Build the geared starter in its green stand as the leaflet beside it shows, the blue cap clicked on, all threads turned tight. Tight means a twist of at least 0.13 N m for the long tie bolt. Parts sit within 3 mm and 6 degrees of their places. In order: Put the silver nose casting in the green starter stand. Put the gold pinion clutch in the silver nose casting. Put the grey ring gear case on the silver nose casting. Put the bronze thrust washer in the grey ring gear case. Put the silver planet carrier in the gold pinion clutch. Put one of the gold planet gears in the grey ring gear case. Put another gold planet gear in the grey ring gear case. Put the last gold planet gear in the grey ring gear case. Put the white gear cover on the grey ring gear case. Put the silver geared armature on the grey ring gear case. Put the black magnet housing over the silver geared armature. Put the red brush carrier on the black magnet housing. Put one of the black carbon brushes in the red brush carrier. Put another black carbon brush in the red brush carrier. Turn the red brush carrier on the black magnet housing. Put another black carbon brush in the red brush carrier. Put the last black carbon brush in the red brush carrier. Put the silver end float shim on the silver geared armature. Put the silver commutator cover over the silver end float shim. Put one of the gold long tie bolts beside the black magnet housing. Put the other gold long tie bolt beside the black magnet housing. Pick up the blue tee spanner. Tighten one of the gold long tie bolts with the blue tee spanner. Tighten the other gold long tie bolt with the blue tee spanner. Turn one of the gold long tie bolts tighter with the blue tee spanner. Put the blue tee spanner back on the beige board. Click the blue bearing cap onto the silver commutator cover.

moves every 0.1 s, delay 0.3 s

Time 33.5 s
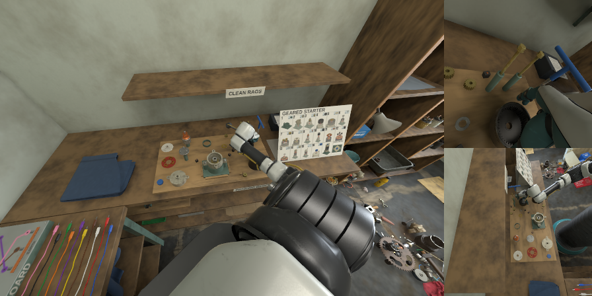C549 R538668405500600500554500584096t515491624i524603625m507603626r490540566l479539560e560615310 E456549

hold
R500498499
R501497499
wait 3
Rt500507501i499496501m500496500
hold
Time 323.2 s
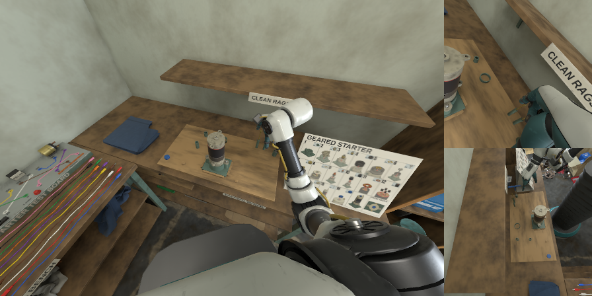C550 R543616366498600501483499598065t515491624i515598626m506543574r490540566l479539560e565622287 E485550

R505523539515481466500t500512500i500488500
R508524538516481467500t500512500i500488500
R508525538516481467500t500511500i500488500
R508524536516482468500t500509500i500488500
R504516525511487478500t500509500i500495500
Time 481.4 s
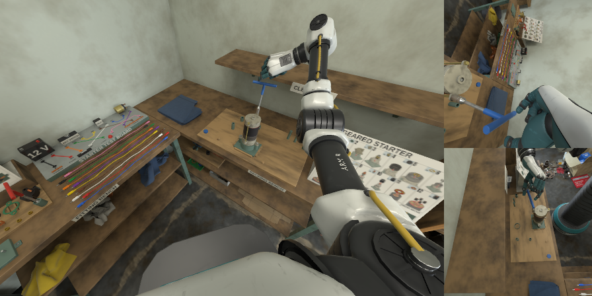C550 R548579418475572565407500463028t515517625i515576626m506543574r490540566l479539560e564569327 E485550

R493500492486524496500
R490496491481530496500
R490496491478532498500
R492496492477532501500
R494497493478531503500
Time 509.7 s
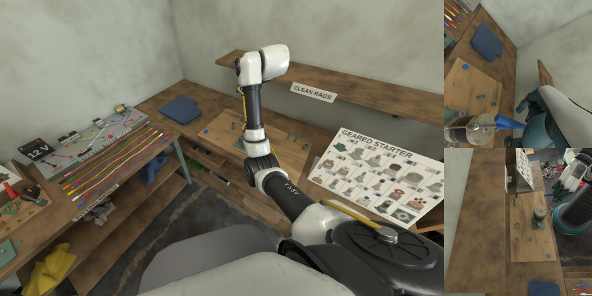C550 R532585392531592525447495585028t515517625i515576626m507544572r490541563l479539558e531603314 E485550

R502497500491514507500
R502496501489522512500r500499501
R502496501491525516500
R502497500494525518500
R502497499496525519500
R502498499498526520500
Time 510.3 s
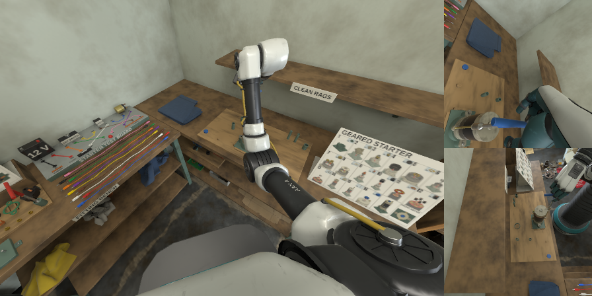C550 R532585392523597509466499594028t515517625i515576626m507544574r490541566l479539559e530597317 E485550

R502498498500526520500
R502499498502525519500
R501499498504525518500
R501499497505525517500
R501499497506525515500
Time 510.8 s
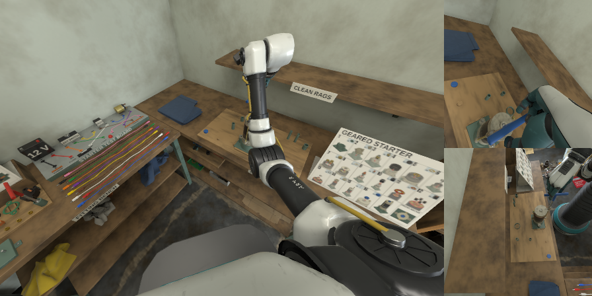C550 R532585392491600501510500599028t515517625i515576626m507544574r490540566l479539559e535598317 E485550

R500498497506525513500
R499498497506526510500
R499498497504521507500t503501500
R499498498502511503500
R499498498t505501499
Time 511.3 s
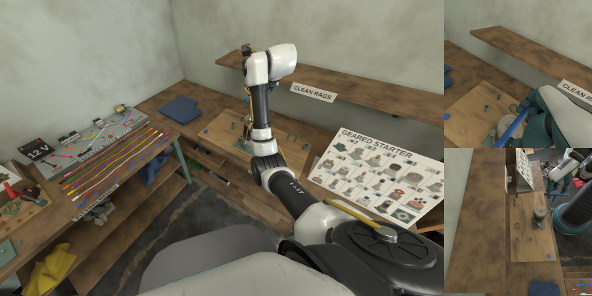C550 R532585392470594517547500588029t513516625i515577626m507544574r490540566l479539559e536603314 E485550

hold
Rt505502500
R499498498500501500500t505502500i500499499
R499498498502507502500t505502500
R498498498503513503500t505502500
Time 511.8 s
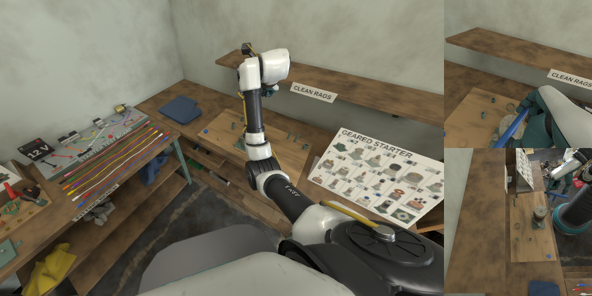C550 R533585392468591526563500578029t513516624i515577626m507544574r490540566l479539559e532605312 E485550

R498498497504516503500t504502500
R498498497503517503500t502506500i500495500m500500499r500500499
R499498498503517503500t502510499i500490499m500500497r500500497l500500497
R499498498503516503500t503513499i501488499l501500497
R499498498502511501500t503509499i500492499m500500497r500500497
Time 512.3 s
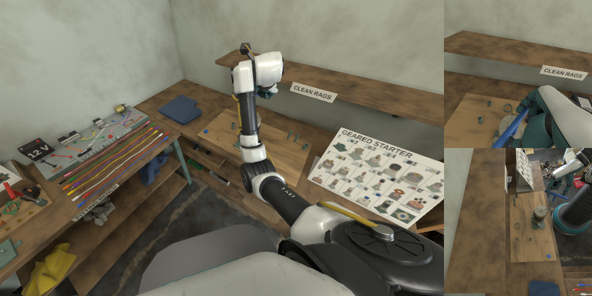C550 R532585392470589535575499566028t514517624i516577625m507544574r490540566l479539559e528606310 E485550

Rt504504500i500498500m500500497r500500497l501501498
Rt503501500i499501500m500500497l500500498
Rt504500500i499502500m500500497r499501497l500500498
Rt504499500i499503500r499501499l500501499
Rt504499500m500500501r500501500l500501501
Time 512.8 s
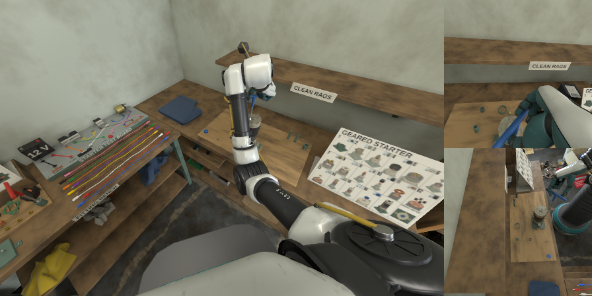C550 R533585392475587543586500552020t511522624i516570625m507544569r491540561l479540555e523606309 E485550

R499498499501502501500t504498500i500503500r500500502l500500502
R499498498502507501500i499502500m500500503r500500502
R498498498503513502500r500500502l500499502
R497498497504516502500m500500502r500500502
R498498497504517501500m500500502
R498499498504517501500l501500501
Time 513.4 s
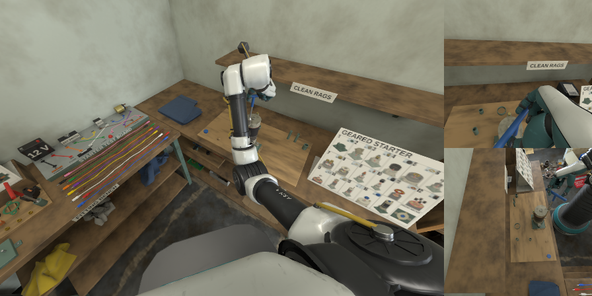C550 R533585392476586546588500547025t511519624i516574625m507544570r490541562l478540556e522606309 E485550

R498498498504516501500r500500501
R498498498502511501500i499501501
Rt505499501
Rm500500501
hold
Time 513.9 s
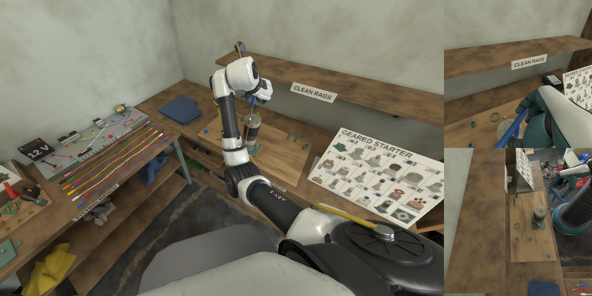C550 R533584392488582556598499521025t510519623i516575625m507544572r490541564l479539558e515605307 E485550

hold
R499499499502507501500l500500501
R498499498504514501500
R497499498504517500500
R497499498504517500500
R498499499504517500500
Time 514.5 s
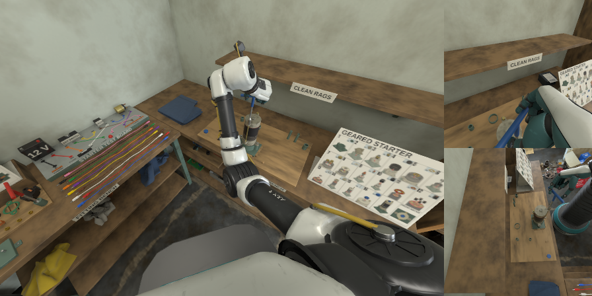C550 R533584392492581558599500514027t510518624i516575626m507544573r490541564l479539558e514605307 E485550

R498499498504517500500
R499499498503511500500
hold
R499499499
hold
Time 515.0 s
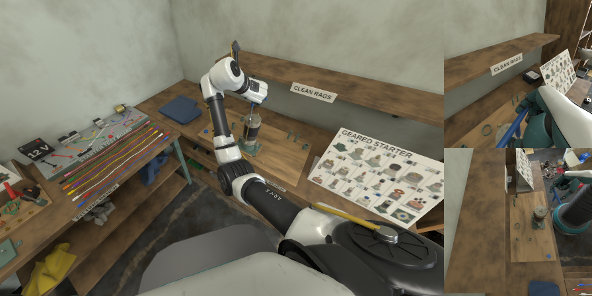C550 R533584392510577563599499486027t510518624i516576626m507544573r490541564l479539559e510602307 E485550

hold
R499499499501506501500
R498499499502511500500
R498499499503513500500
R498499499503512500500
R498499499502508500500
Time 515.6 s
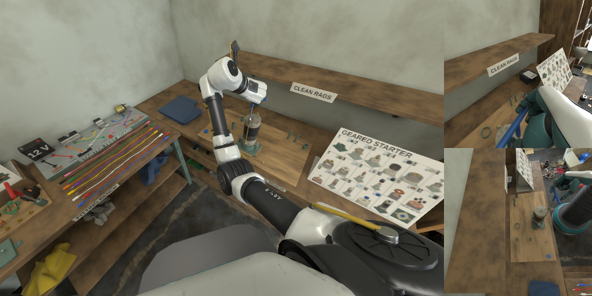C550 R533584392514576563598499479027t509518624i516576626m507544573r490541564l479539559e510601308 E485550

hold
hold
R501497498500495501500
R501495498499488502500
R502491498497484502500
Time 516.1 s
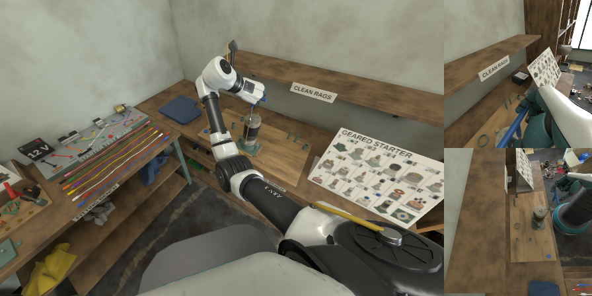C550 R533584392521575563595499469027t509518624i516576626m507544573r490541564l479539559e509599309 E485550

R502486498496483501500
R502482499495479500500
R502481500493473500500t501500500i500501499m500500501r500500502l500500501
R502486500490467499500
R501493501488463497500r500499501
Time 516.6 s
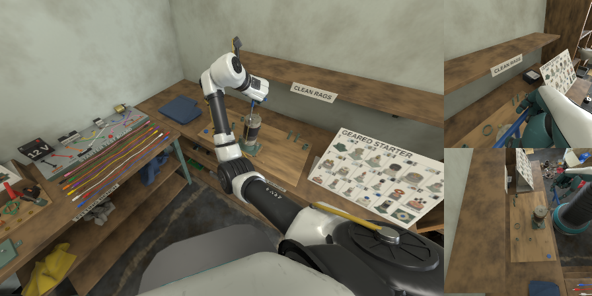C550 R533581392505578562600500492027t515517624i515576626m507544573r490541564l479539559e510601308 E485550

R501497501487461495500
R500497501487461492500
R499496501486460489500
R498497502485460485500
R497497502486460481500
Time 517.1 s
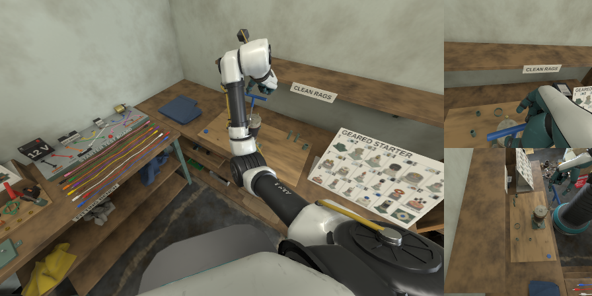C550 R533578392476590536583500556028t515517624i515577625m507544574r490540566l479539560e522599314 E485550

R496498501488460478500
R495498500491461475500
R495498499494460473500
R495499498497461474500
R496498497501461477500
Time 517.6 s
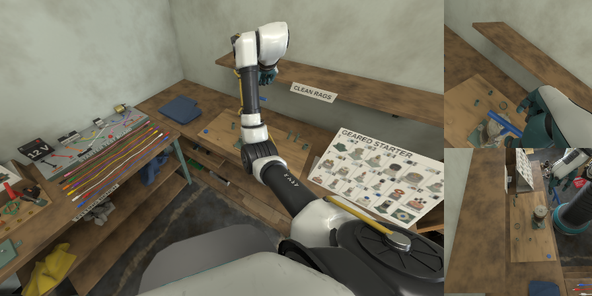C550 R533577392496600502527499596028t515517624i515577625m507544574r490540566l479539560e527592320 E485550

R498498497504460481500
R499499496505460485500
R500499496505461489500
R499499496505461492500
R500499496505460494500
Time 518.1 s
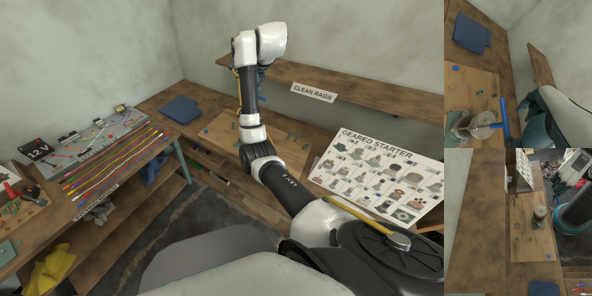C550 R533577392528595512465499594028t515517624i515577625m507544574r490540566l479539560e527593319 E485550

R500499496505459496500
R501499496505460497500
R501498497504460499500
R501498497503460500500
R502498497503461500500
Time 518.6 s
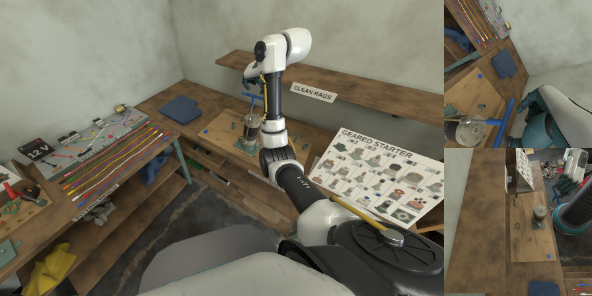C550 R532578392522589539413500550028t515517624i515577625m507544574r490540566l479539560e543597318 E485550

R501499498503468501500
R501500499502476501500
R500506499501487501500
R499513498
R499517498
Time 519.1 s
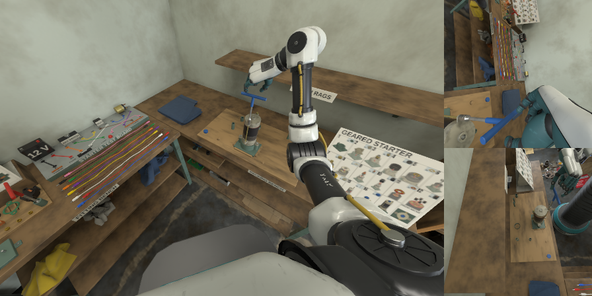C550 R532578392493586551401500486028t515517624i515577625m507544574r490540566l479539560e563591319 E485550

R499514499500502500500
R499508499498508499500
R498501499497516499500
R497498499496521500500
R497498499496522501500
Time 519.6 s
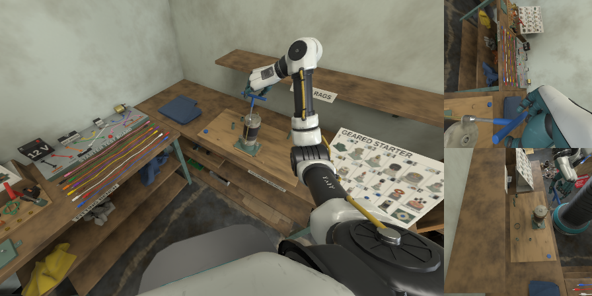C550 R532584392491586550401499484028t515517624i515577625m507544574r490540566l479539560e565594317 E485550

R498498499496522501500
R498498499496522500500
R498498500497522500500
R498497500498522500500t503501500i500499501
R498497499499522501500
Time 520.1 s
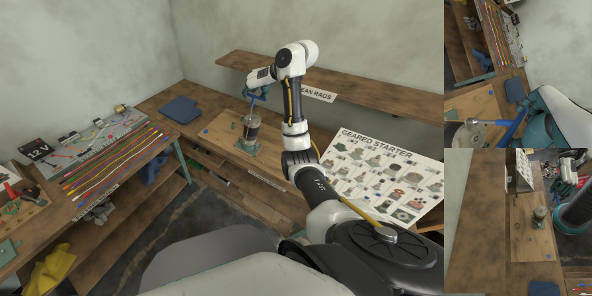C550 R532585392507589544402499519029t514517624i515577625m507544574r490540566l479539560e559598316 E485550

R498497499499522501500t506502500i498498500
R499498499499523500500t507503500
R499498500499521500500t508503500
R499498499500515500500i497498499
Rt509503500
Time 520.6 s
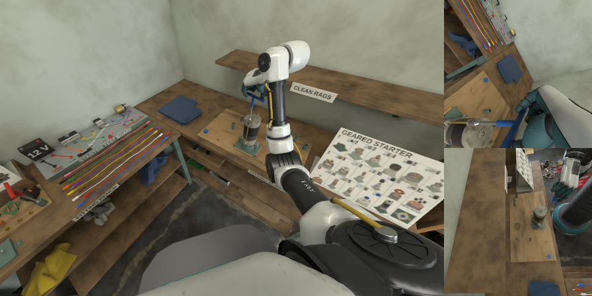C550 R532585392521591535415499553030t511516624i517577626m507544574r490540566l479539560e548601316 E485550

Rt510504500i497497499
Rt511504500
R499497499t511504500
Rt511505500
Rt511505500
